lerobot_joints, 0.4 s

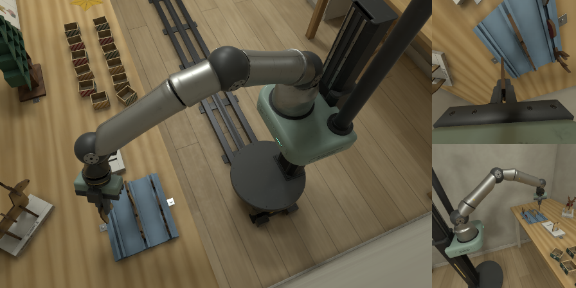R joints -16 52 -15 65 35 54 -72, 739 164 958, 21 31 -93, -88 48 -4, 6. Torso joints 526. Base. Camera 574 517 1816, -21 -44 -87, -92 38 3
{"j1.pos": -16.2, "j2.pos": 51.8, "j3.pos": -15.0, "j4.pos": 64.6, "j5.pos": 34.8, "j6.pos": 54.4, "j7.pos": -71.7, "grip.pos": 5, "t1.pos": 525.8, "forward.pos": 0.0, "left.pos": 0.0, "turn_left.pos": 0.0}

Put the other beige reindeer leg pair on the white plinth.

{"j1.pos": -16.4, "j2.pos": 46.2, "j3.pos": -21.3, "j4.pos": 75.3, "j5.pos": 37.3, "j6.pos": 47.2, "j7.pos": -62.9, "grip.pos": 0, "t1.pos": 524.5, "forward.pos": 0.0, "left.pos": -0.1, "turn_left.pos": 0.0}
